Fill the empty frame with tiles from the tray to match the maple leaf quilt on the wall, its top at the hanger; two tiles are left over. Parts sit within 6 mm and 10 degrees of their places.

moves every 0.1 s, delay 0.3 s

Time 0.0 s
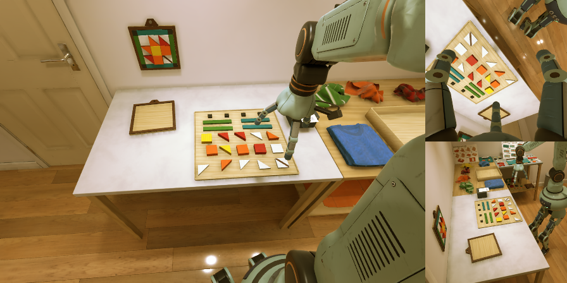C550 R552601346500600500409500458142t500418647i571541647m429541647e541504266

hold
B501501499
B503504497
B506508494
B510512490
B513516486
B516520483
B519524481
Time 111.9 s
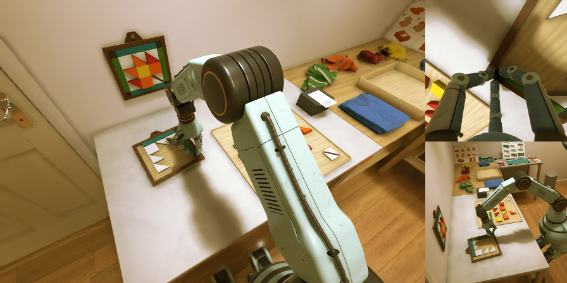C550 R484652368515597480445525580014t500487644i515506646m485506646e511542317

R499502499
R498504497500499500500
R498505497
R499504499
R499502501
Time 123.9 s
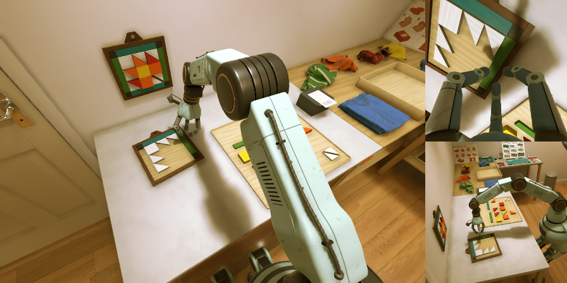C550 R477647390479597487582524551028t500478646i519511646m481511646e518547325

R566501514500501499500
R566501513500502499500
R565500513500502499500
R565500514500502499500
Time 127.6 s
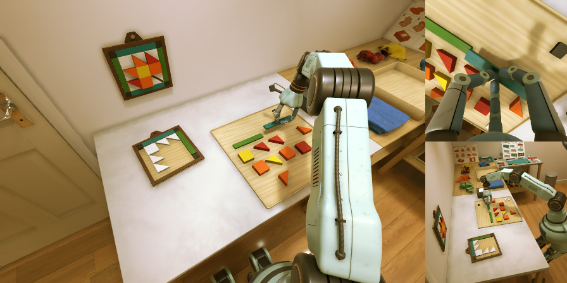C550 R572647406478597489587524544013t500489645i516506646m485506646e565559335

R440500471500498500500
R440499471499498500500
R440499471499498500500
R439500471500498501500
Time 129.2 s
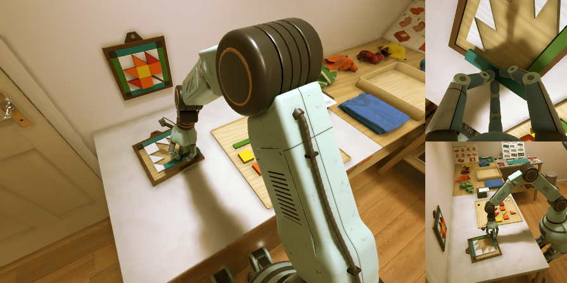C550 R469648358481597487581523554013t500489645i516506646m485506646e516530309

hold
hold
hold
R500501500499499500500
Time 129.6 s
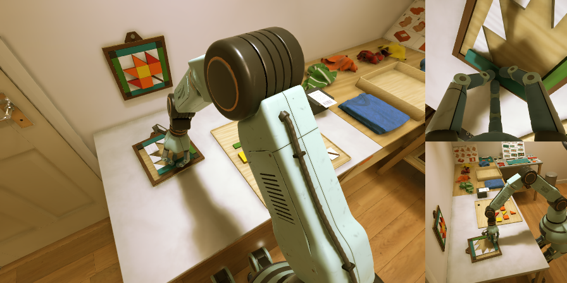C550 R465652356480597486580524554013t500489645i516506646m485506646e512533310

R500503499497498499500
R500507499498498499500
R500509500
R501506501
R503502501
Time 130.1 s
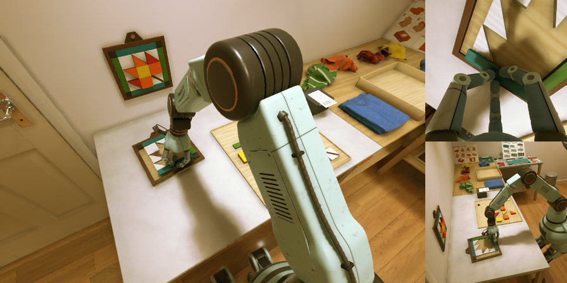C550 R465653356481597484580525555013t500489645i516506646m485506646e512534311

R502500501
hold
hold
hold
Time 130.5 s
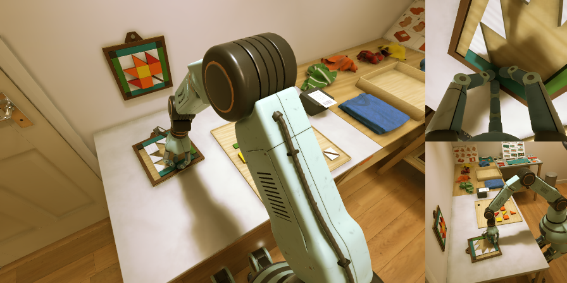C550 R465656356481597484579525556013t500489645i516506646m485505646e512535312

R500500499t500499500i494500498m506500498
R499500499t500496501i497502499m503502499
Rt500493502i500503501m499504501
Rt500493502i501504501m498504501
Rm498504501
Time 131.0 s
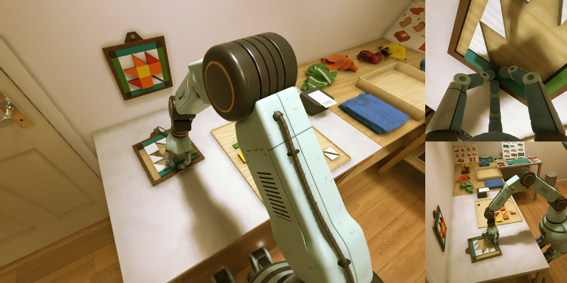C550 R465655356481597484579525556013t500488645i516506646m485505646e512535312

Rm498502500
R500498500t500497500i503502500m497502500
R501487500t500497500
R505478502
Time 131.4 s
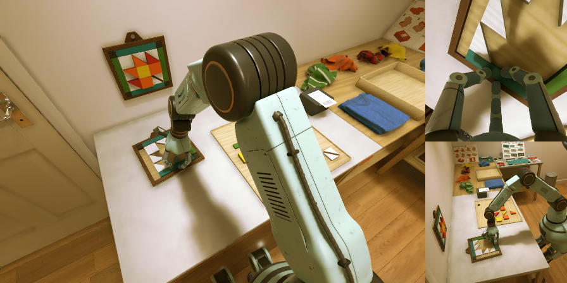C550 R465655356481597484579525556022t500481647i516510647m484510647e512535312

R522478509500501500500
R540486517500502500500
R551494523500503500500
R555498525500503500500
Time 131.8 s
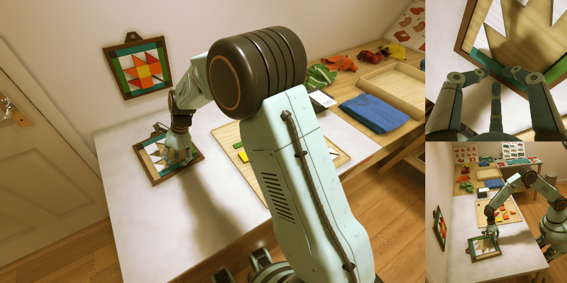C550 R467649356481597484579525556027t500478647i519511646m481511647e513533310

R556500525500503500500
R556500524501504500500
R556500524501503499500
R557500525501503499500
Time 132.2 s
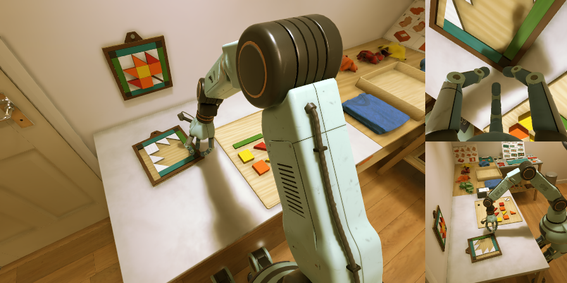C550 R489647366480597485582525552028t500478647i519511647m481511647e523530312

R556501525501503499500
R556501525500503499500
R556502525500503500500
R551505522501503500500
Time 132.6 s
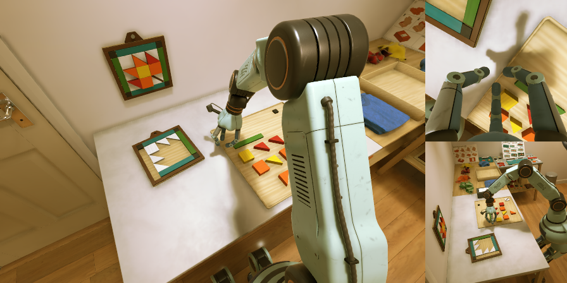C550 R511646375479597487584525549028t500478647i519511647m481511647e533531316

R535513515501503499500
R519519508
R507514503
R501505501
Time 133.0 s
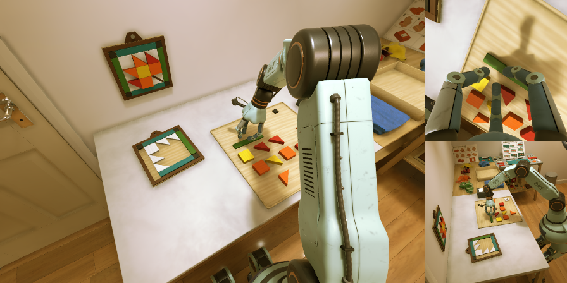C550 R536648386478597488586525544028t500478647i519511647m481511647e543536322

hold
hold
R499502501
R499505502
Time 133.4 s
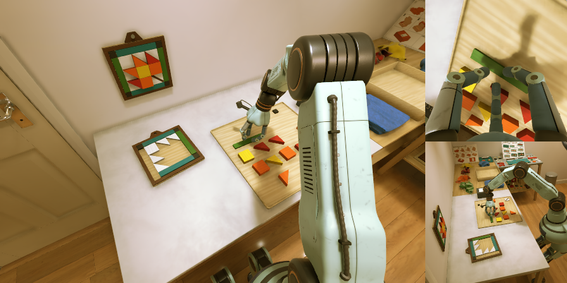C550 R540653387479597488587524544028t500478647i519511647m481511647e546539325

R499509502500499500500
R500511501
R500508500
hold
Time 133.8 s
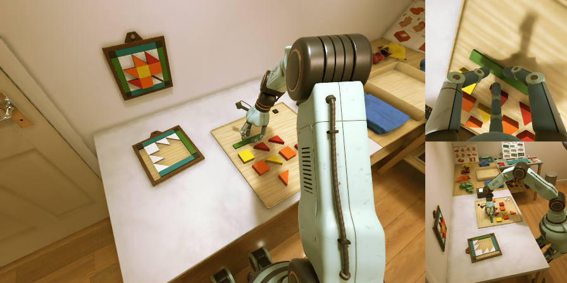C550 R539654388479597488587524544028t500478647i519511647m481511647e546540326

hold
hold
Rt500505500i496497500m504497500
hold
Rt500505500i496497500m504497500
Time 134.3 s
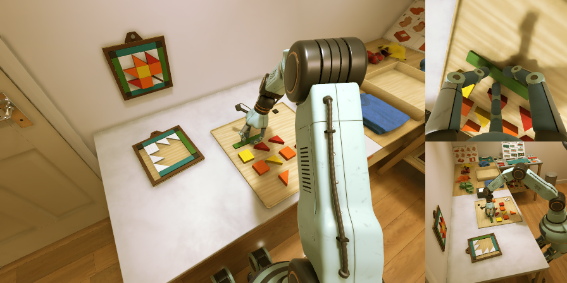C550 R539657388479597488586524544028t500478647i519511647m481511647e546542327

R500501499t500504500i496498500m505498500
Rt500503498i496498498m504498498
R500498500t500505497i493496496m507496496
R500488500t500504498
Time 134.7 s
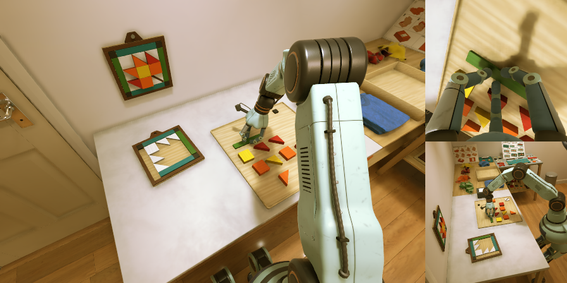C550 R539657388479597488586524544018t500483647i515508647m485508647e546542327

R497478499501499500500
R483474495502492499500
R466477491502484498500
R451485487502478498500
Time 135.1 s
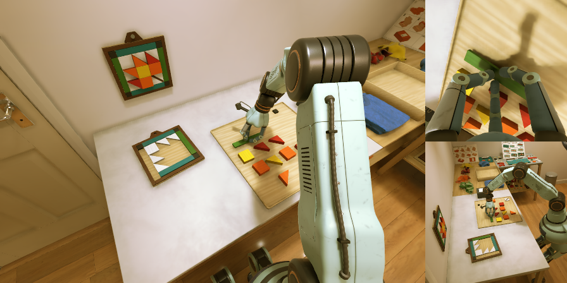C550 R539654387479597489586524545013t500488644i515506646m485506646e546541326

R443494485502474498500
R439497484502472498500
R440497484502472498500
R438498483501471498500
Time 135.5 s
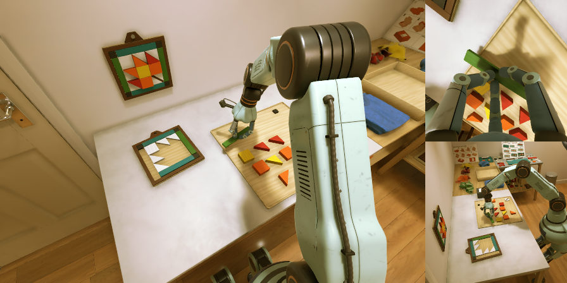C550 R523646383485598487572520566013t500489644i515506646m485505646e538534320

R439499483500471498500
R440500484500472499500
R439501484499471499500
R440501484498472499500
